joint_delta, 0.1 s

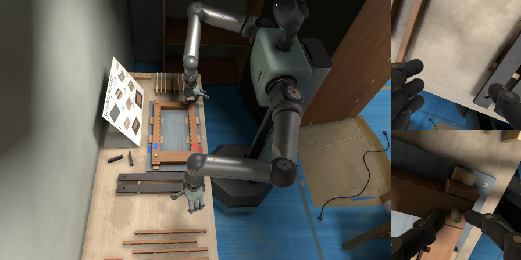R joints 96 25 -118 114 -69 0 -29, 407 -123 62, -9 -7 -99, -90 -43 11, 21, tips 0 -21 144, 23 101 130, 0 17 146, -23 99 132. L joints 107 76 -116 97 -80 3 -138, 454 505 135, 0 -1 -100, 36 -93 1, 72, tips 0 46 145, 23 -44 147, 0 -44 146, -23 -44 147. Torso joints 768. Base. Camera 565 969 1289, -11 -58 -81, -99 7 9

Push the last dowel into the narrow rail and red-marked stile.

R510504507511492509507503t500498501i500500500m500501500r500503497 L500500500500500500500499t500500500i500499500m500500500r500499500 B500500500
